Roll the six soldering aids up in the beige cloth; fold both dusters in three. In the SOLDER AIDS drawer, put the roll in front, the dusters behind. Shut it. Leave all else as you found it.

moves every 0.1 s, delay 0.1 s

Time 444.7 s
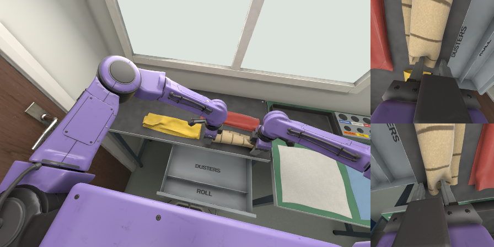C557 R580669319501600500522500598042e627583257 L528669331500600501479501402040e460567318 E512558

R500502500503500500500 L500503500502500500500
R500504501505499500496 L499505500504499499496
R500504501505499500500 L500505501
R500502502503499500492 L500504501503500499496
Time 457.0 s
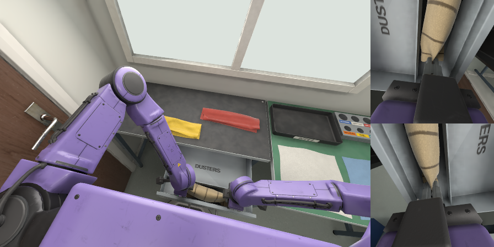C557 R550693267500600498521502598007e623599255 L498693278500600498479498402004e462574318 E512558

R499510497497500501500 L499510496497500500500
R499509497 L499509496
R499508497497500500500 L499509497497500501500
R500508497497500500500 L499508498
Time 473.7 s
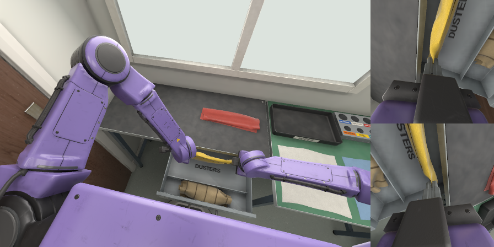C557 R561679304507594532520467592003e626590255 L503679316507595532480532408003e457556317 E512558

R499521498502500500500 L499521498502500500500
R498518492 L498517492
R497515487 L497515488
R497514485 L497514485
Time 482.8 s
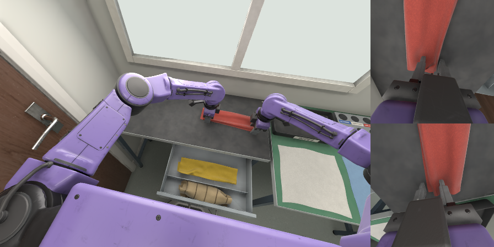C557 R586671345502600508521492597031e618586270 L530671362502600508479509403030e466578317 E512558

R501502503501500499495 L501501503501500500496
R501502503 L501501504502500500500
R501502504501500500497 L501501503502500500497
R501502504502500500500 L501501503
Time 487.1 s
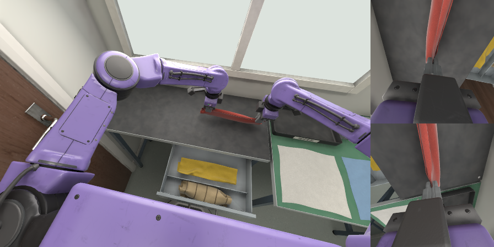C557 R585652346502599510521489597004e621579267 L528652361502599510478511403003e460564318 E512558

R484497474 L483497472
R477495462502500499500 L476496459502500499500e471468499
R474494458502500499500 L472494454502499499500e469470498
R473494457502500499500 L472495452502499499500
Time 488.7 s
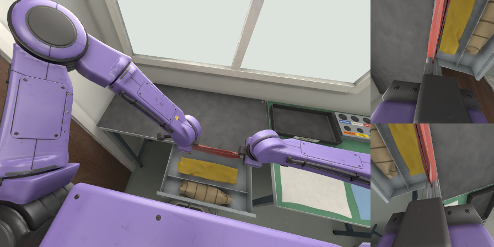C557 R560656302506597524521475595004e629581254 L503656315506597524480525405003e447540312 E512558

R498537501505500499500 L498537501505500499500e517528511
R499535502505499499500 L499535503505500499500e516529510
R500532503504499499500 L499532504505500499500e512529509
R501529505504500499500 L500529505504500499500
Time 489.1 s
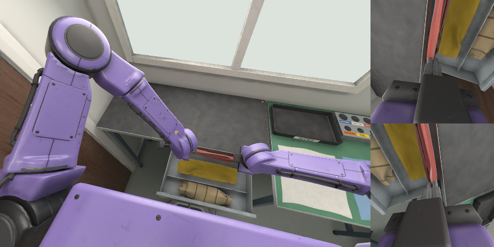C557 R559668302507595529520470593004e627586255 L502668314506595529480530407003e452549315 E512558

R502527506503500499500 L501527506503500499500
R502526506503500500500 L501526505503500499500
R501524504e496513501 L501524504
R500522498502500500500 L499521498
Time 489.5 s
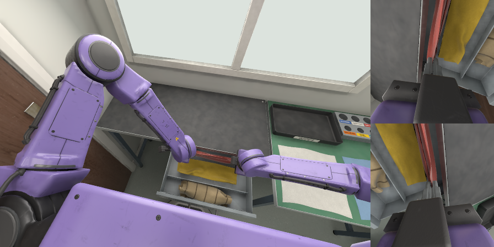C557 R560677304507594532520467592004e625590257 L502677316507594533480533408003e455556317 E512558

R499518492 L498518493
R498516488 L497516488
R497514486 L497515486501500500500
R497514485501500499500 L497514485
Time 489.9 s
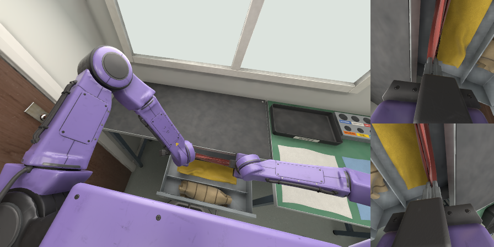C557 R559683302508594533520466592004e625593256 L502683314507594533480534408003e456562318 E512558

R496514484502500499500 L496513485502500500500
R496513484 L496513484502500499500
R496514483503500500500 L496513483503500499500
R497513484503500500500 L496513483504500499500
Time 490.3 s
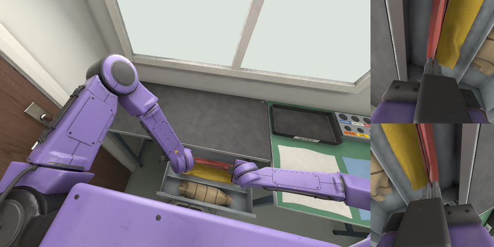C557 R558687297508593535520464591004e624596256 L501687309508593535480536409003e458567319 E512558

R497513484504500499500 L496513485504500499500
R497513486504500499500 L496513486504500499500
R497513487504500499500 L497513487504500499500
R497512489505500499500 L497513489505500499500
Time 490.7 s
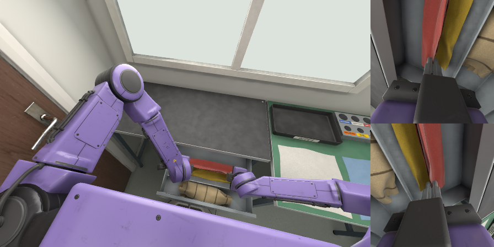C557 R557691292509592539520460590004e623600255 L500691305509592539481540410003e460573318 E512558

R498512489505500498500 L498512490505500499500
R498511491505500498500 L498512491506500499500
R499511492505500499500 L499511493505500499500
R499508495e498509495 L499508495
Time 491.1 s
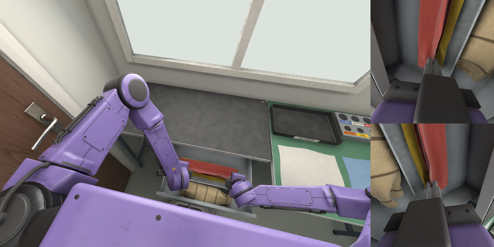C557 R556695289510589544519455587004e622603254 L499695301510589544481545413003e463580317 E512558

L499504497502500500500
L499501499
L499500500501500500500
hold
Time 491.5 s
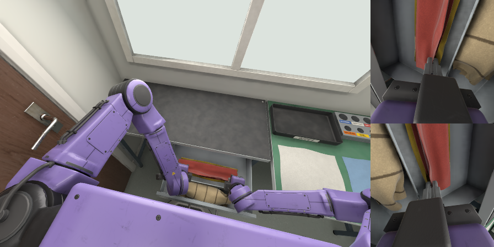C557 R556697288510588546519453586004e622605253 L499696300510588546481547414003e464581317 E512558

L500500500
hold
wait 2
R500499500500500500509 L500499500500500500510
hold
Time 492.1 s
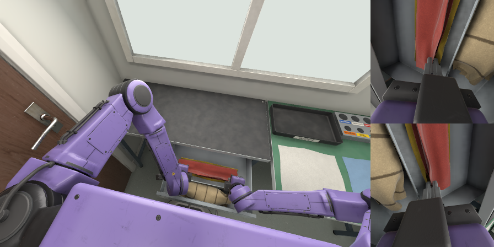C557 R556697288510588546519453586012e622605253 L499696300510588546481547414003e464581317 E512558

hold
R500499500501500500507 L500499500500500500517
hold
R500497499 L499497499
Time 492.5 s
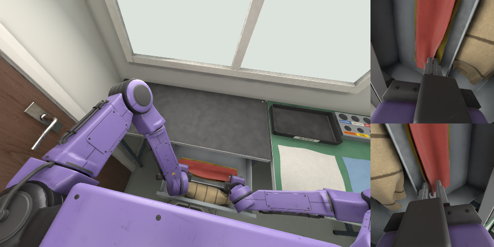C557 R556696288510588546519453586020e622604253 L499696300510588546481547414020e464581317 E512558

R499494496 L499493496
R498489493 L498489493
R498486491 L498487491
R498484490499500500504 L497485490499500500505
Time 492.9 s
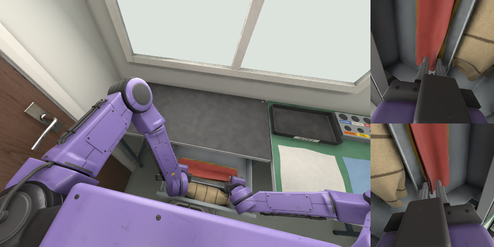C557 R556693286510588546519453586020e623604252 L498693298510588546481547414025e464579317 E512558

R498480491494500501500 L498480491495500501500e493482503
R498475493489500502508 L498475493490500503505
R499470495485500503500 L498470495485500504500
R498468496483500504500 L499468496483500504500
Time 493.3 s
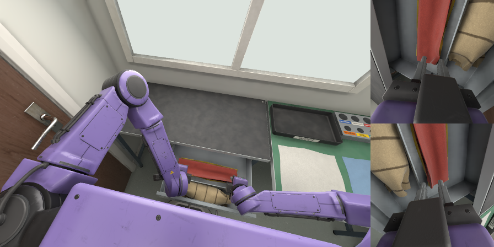C557 R555686284508592538519461590030e625599251 L498687296508592538480539410030e461572318 E512558

R499476497487500503500 L500476497486500503500
L501485498
R499495499
hold
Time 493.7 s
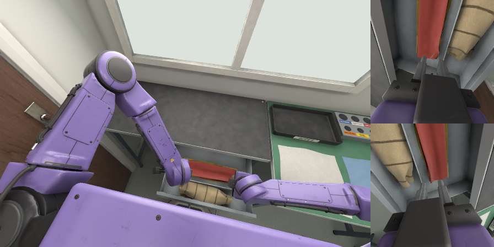C557 R555680283506596528520471594030e627594251 L498680296506596527480528406030e457563318 E512558

R500500500499500500500 L500500500
hold
hold
hold
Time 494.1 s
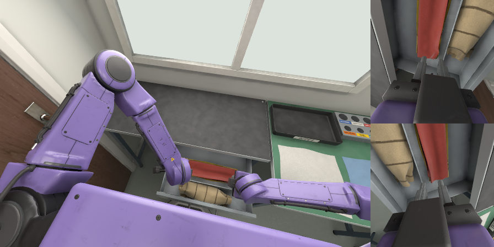C557 R555680283506596527520472594030e627594251 L498680295506596527480528406030e457563318 E512558

L491485503498499502500
L481471507496499505509e478467497
Re500502498 L469461512495498507500
L460463514495498508517
L452469516496498508500
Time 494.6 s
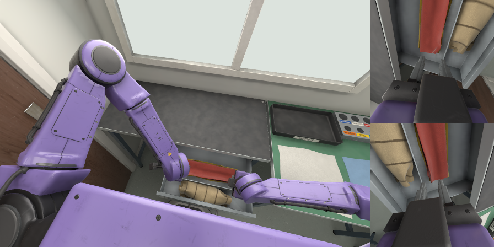C557 R555681283506596527520472594030e627595251 L492672298501597523479523405053e448551317 E512558

L446475518497499509517
L442480519497499509500
L441482520498498509517e456471483
L440482521498498509500e456474480
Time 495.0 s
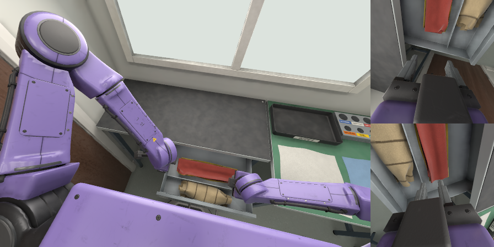C557 R555680283506596527520472594030e627595251 L475664303492598520479518404087e435540312 E512558

L443483519498498509500e460476479
L458487514
L476493507
hold
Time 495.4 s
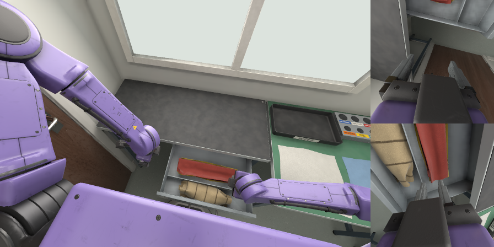C557 R555681283506596527520472594030e627595251 L459659309484597518479514403090e424534306 E512558

hold
hold
hold
R484496492493500501500
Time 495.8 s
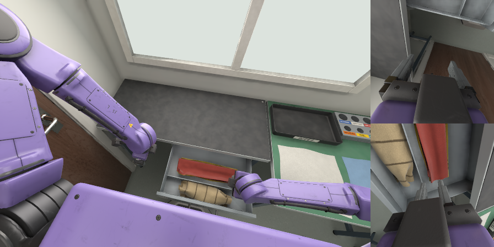C557 R555681283506596527520472594030e627595251 L458659309483597517479514403090e424534306 E512558

R469492484486500503497
R455489477480500505500e478509536
R450488473478500505497e474510539
R449488472477500505500e471510539
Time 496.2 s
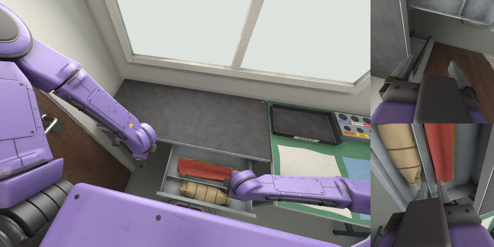C557 R544678277503599511521489597026e622597260 L458659309483597517479514403090e424534306 E512558

R450488469477500505500e470510536
R455492467480500505500
R460497464483500504500
R465502462486500504500
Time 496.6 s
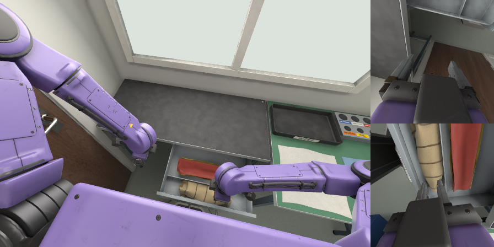C557 R530675267498599488521512597026e612600270 L458659309483597517479514403090e424534306 E512558

R469504461489500503500e477518512
R474509465495500502500e479521507
R480514472502500500500e479522504
R488520480511500497500e480521503
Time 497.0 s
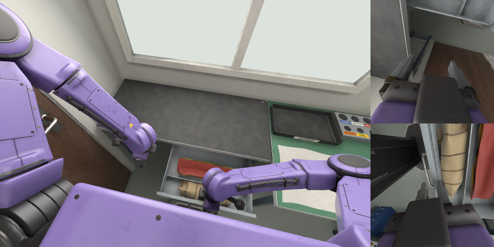C557 R521677257496598480521521596026e605606273 L458659309483597517479514403090e424534306 E512558

R494523488517500496500e480521501
R497527492520500496500
R497533494519500496500
R500500501499500500500
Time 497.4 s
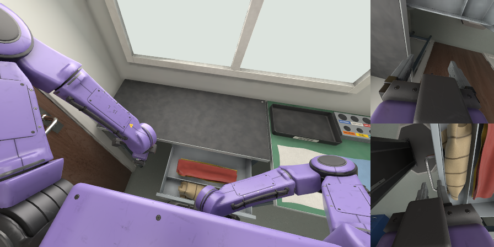C557 R519680254500600496522504597026e600610275 L458659309483597518479514403090e424534307 E512558

R500500502
hold
hold
hold
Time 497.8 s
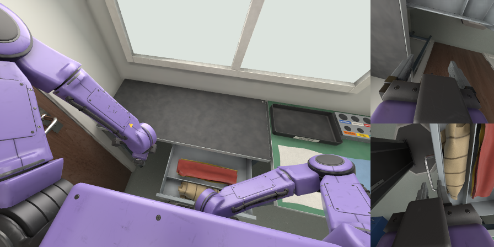C557 R520679253500600496522504597026e600609275 L458659309483597517479514403090e424534306 E512558

hold
hold
R499497500497499501496
R499495499494499502500
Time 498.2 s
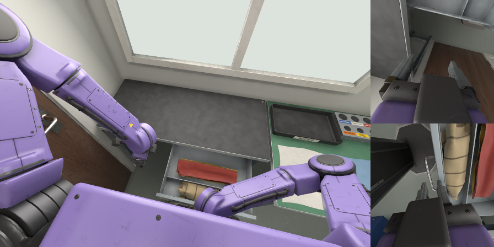C557 R520679254499600495522505597026e600609275 L458659309483597517479514403090e424534306 E512558

R498495495493499502500
R498497491494499502500
R499499492496500501500
R499501494
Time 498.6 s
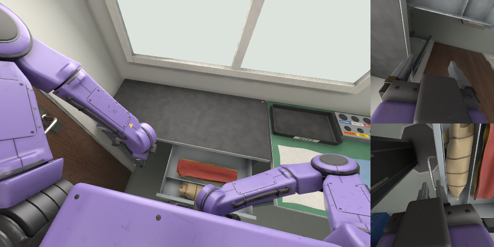C557 R519678252498599489521512597022e601608275 L458659309483597517479514403090e424534306 E512558

R500506498502500500500e499505496
R500512499506500499500e496509496
R500516499509500498500e493512496
R500518499510500498500e491513497
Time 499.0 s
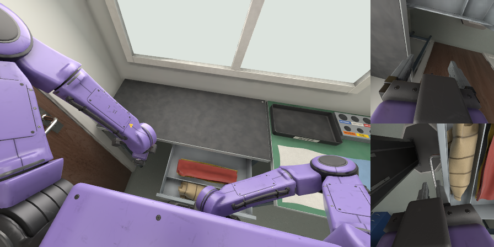C557 R519680251498600491521510597022e600610274 L458659309483597517479514403090e424534306 E512558

R500518499510500498500e490512498
R500518499510500498500e490513497
R500517500510500498500e489513496
R499517500510500498500
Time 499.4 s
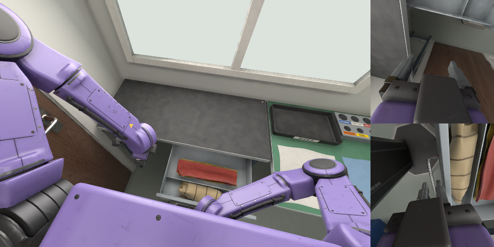C557 R519686251500600502521498598022e597614273 L458659309483597517479514403090e424534306 E512558

R499517500509500498500
R499517500509500498500
R500516501508500498500
R501515502507500498500
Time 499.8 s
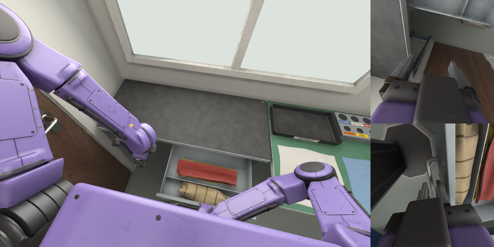C557 R519692251502599512521488597022e594618272 L458659309483597517479514403090e424534306 E512558

R501515502506500499500
R500514502505500499500
R500510501
hold
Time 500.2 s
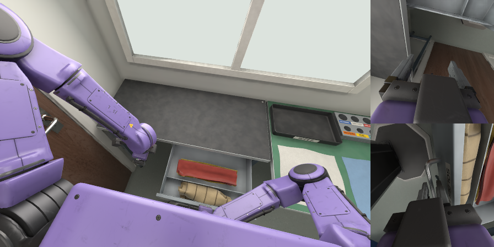C557 R519696252504598518521481596022e592620271 L458659309483597517479514403090e424534306 E512558

hold
hold
R500500500500500500493
hold
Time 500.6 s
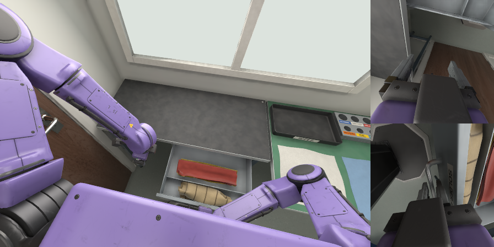C557 R519697252504598519521481596014e592620271 L458659309483597517479514403090e424534306 E512558

R500500500500500500495
hold
R500500500500500500497
hold
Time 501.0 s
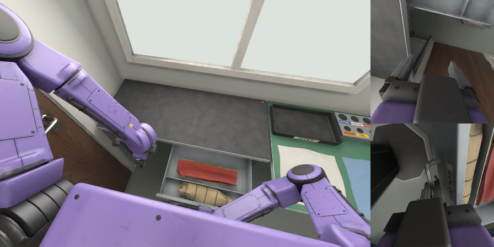C557 R519697252504598519520481596010e592620271 L458659309483597517479514403090e424534306 E512558

R500500500500501500497
R500500500500501500497
R500500500500501501497
R500500500500502501497
R500500500500502501497
R500500500500502501497
R500500501501502500497
R502500506504502500497e501503496
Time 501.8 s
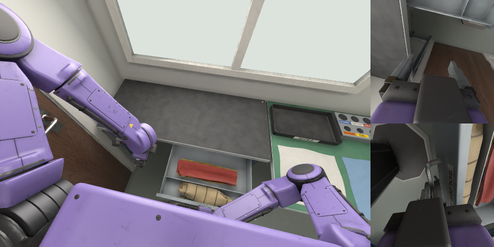C557 R519697252504598519519481596010e591620272 L458659309483597517479514403090e424534306 E512558

R503500512508502499497e500504496
R505500519511502498500e500503497
R506500523512502497500e499501499
R507500526511502497500
